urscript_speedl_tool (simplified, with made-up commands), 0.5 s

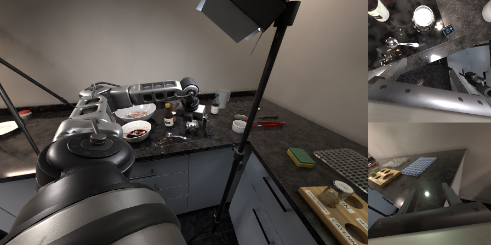R 471 342 -446, 75 31 58, 61 0 -79, 62. L 41 327 494, 12 95 28, 93 0 -37, 109. Base. Head 55 32. Camera 473, 0 53 85, 100 0 0

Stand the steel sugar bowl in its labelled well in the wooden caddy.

right: speedl(in_tool([0.001, -0.001, 0.005, 0.00, 0.00, 0.00]), a=5)
right: rq_move(111)
left: speedl(in_tool([-0.002, -0.005, 0.000, 0.01, 0.00, -0.02]), a=5)
left: rq_move(3)
set_base([0.009, 0.000, -0.130])
set_head([0.00, 0.00])
